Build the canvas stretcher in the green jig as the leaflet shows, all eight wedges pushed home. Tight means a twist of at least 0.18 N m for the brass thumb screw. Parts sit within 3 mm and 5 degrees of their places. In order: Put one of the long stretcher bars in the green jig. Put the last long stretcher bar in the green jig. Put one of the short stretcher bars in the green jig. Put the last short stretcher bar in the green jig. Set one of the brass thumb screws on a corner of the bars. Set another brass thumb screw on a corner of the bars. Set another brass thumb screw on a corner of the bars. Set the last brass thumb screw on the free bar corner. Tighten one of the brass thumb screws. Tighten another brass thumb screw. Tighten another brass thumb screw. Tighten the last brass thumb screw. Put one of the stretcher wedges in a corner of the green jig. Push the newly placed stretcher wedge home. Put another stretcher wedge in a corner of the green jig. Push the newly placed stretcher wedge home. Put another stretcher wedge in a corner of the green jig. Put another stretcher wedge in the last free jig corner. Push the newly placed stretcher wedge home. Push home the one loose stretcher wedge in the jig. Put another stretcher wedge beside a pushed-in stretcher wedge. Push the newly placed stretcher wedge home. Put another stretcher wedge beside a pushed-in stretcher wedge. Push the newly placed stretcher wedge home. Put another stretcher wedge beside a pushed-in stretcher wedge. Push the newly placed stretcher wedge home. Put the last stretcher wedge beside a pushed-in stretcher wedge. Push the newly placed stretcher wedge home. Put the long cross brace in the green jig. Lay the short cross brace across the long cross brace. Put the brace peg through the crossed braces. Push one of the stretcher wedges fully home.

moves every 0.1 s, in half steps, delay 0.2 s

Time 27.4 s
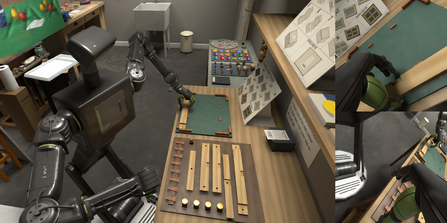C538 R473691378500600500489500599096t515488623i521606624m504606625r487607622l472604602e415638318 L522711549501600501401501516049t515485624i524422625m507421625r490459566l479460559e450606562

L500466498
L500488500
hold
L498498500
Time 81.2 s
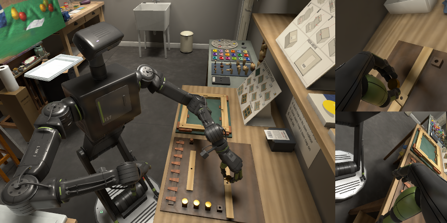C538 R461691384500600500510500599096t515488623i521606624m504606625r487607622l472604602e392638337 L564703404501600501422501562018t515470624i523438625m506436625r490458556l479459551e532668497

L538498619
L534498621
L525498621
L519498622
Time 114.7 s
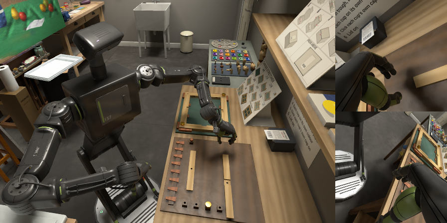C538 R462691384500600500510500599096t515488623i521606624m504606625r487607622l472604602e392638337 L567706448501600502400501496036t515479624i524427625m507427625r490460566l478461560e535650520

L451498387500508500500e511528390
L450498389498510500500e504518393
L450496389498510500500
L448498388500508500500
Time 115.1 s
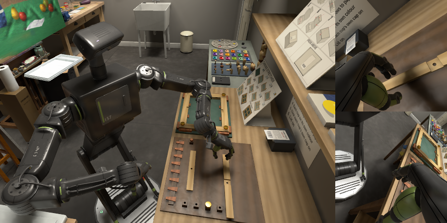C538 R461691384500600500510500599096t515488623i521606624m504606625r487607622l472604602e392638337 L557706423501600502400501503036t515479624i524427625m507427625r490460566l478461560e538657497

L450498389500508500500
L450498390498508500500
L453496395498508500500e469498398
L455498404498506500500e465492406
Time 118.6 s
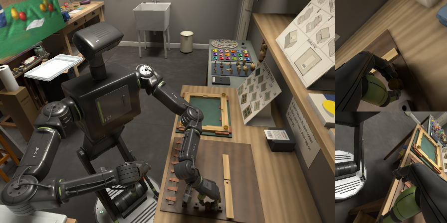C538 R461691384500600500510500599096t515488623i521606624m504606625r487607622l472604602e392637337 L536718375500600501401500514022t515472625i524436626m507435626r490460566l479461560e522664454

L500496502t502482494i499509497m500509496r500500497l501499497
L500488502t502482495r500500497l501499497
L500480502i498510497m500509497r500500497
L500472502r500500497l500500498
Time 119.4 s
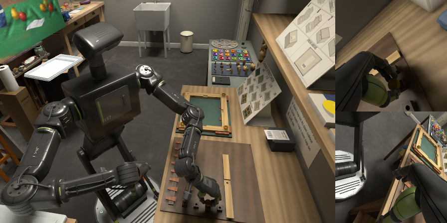C538 R461691384500600501510499599096t515488623i521606624m504606625r487607622l472604602e392637337 L536712375500600501401500514019t515471624i524437625m506436625r490460559l479460554e524661454

L522474588e542496577
L529490614r500499499l500499499e543502602
L531496622e539500614
L531498624e532494620
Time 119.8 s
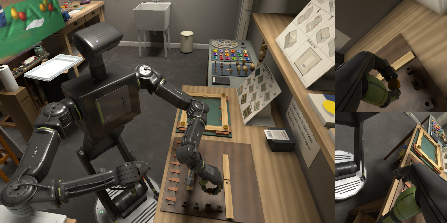C538 R461691384500600501510499599096t515488623i521606624m504606625r487607622l472604602e392637337 L540703388500600501401500515019t515471624i524437625m506436625r490459558l479459552e533659470

L529498624r499499499
L529498622
L529500622
L529498622500494500500
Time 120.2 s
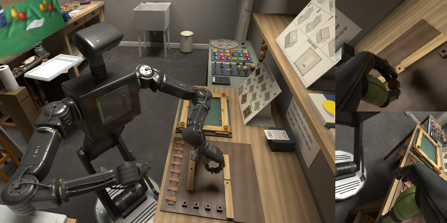C538 R461691384500600500510500599096t515488623i521606624m504606625r487607622l472604602e392637337 L547703415501600501401501515019t515471624i524437625m506436625r490458557l478459551e538657497

L527498623500488500500
L525498623502480500500e481454606
L521498624502474500500
L515496623500470500500
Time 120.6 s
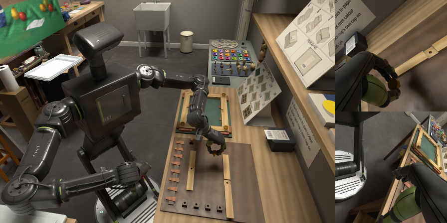C538 R461691384500600500510500599096t515488623i521606624m504606625r487607622l472604602e392637337 L553703442501600501400501509019t515471624i524437625m506436625r490458556l478459551e535649522

L511498624500468500500
L506498625502466500500
L502496625502466500500
L496496624500464500500
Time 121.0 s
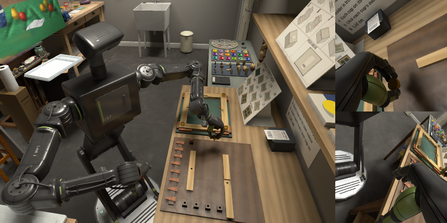C538 R462691384500600500510500599096t515488623i521606624m504606625r487607622l472604602e392637337 L556703469501600501401501486019t515471624i524437625m506436625r490458556l478459551e526637542

L492498625500462500500
L488498626502462500500
L484496623502462500500t501481494r500499499e441438544
L478496622500462500500
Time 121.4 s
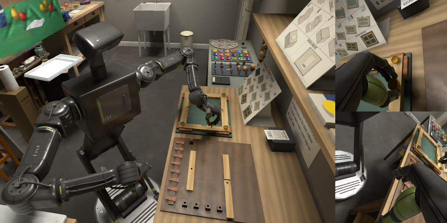C538 R462691385500600500510500599096t515488623i521606624m504606625r487607622l472604602e392637337 L556703496501600501408501460019t515471624i524437625m506436625r490458556l478459551e515621554

L472498621500460500500
L468498622502460500500
L466496622502462500500
L462496621500462500500
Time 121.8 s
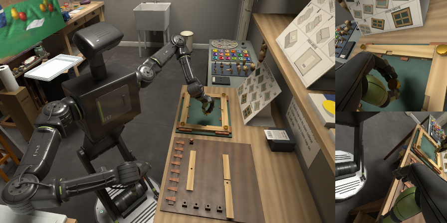C538 R461691385500600500510500599096t515488623i521606624m504606625r487607622l472604602e392638337 L551703523500600501424501435019t514470624i524438625m506436625r490457556l478459551e502609561

L461496619500462500500
L459496618502464500500e445470510
L459498618502464500500
L459498618500466500500
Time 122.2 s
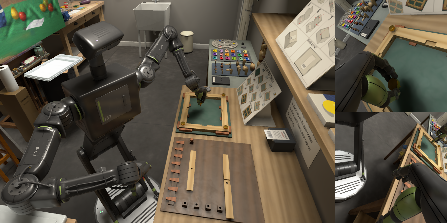C538 R461691385500600500510500599096t515488623i521606624m504606625r487607622l472604602e392638337 L543703549500600501445501416019t514470624i524438625m506436625r490457556l478459551e489599563

L459496618500468500500
L460496612502470500500
L464498603502474500500
L471508584502478500500
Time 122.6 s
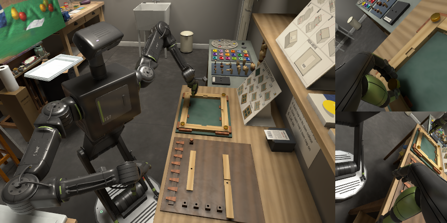C538 R461691385500600500510500599096t515488623i521606624m504606625r487607622l472604602e392638337 L535703575500600500468500405019t514470624i524438625m506436625r490457556l478459551e481595564

L477520565500482500500
L487530536500490500500
L495530513502496500500
L498520500502498500500
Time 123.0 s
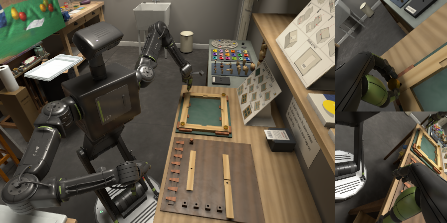C538 R461691385500600500510500599096t515488623i521606624m504606625r487607622l472604602e392638337 L529706592500600500483500401019t514470624i524438625m506436625r490457556l478459551e481597565

hold
hold
hold
hold
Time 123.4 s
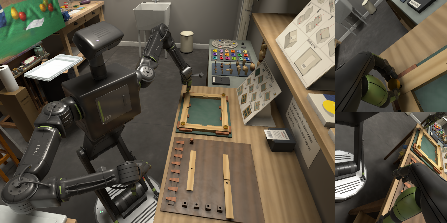C538 R461691385500600500510500599096t515488623i521606624m504606625r487607622l472604602e392638337 L529710593499600501484501401019t514470624i524438625m506436625r490457556l478459551e482599565

hold
L499498496
hold
Lt503481494
hold
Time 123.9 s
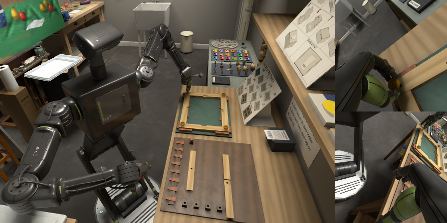C538 R461691385500600500510500599096t515488623i521606624m504606625r487607622l472604602e392638337 L528710592500600501484501401019t514470624i524438625m506436625r490457556l478459551e482600565

hold
L500498502498500500500
L499502504
hold
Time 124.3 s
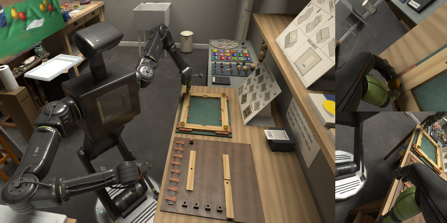C538 R461691385500600500510500599096t515488623i521606624m504606625r487607622l472604602e392638337 L529710593500600500484500401019t515471624i524437625m506436625r490457556l478459551e482600565

L500500500
L500500500
L498502498
L498502498
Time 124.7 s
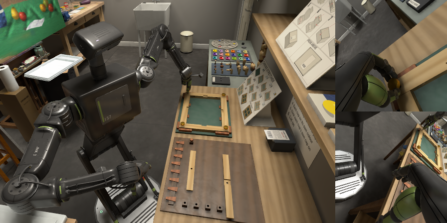C538 R461691385500600500510500599096t515488623i521606624m504606625r487607622l472604602e392638337 L529711593500600500484500401019t515470624i524437625m506436625r490457556l478459551e483600566

L498502498
L498500500
hold
hold
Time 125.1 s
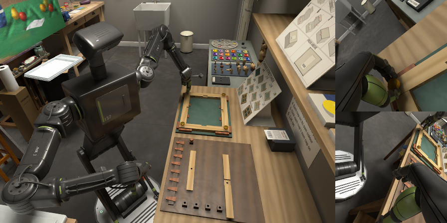C538 R461691385500600500510500599096t515488623i521606624m504606625r487607622l472604602e392638337 L529712593500600500484500401019t515470624i524437625m506436625r490457556l478459551e483601566

hold
L498502498
L498508498
L498510500
L498510500
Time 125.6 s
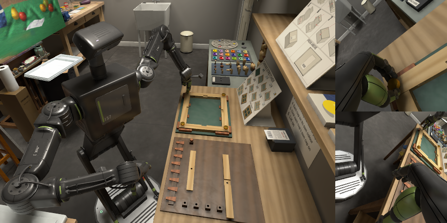C538 R461691385500600500510500599096t515488623i521606624m504606625r487607622l472604602e392638337 L529713593500600500484500401019t515470624i524437625m506436625r490457556l478459551e484602566

L498508498
L500504498
hold
hold
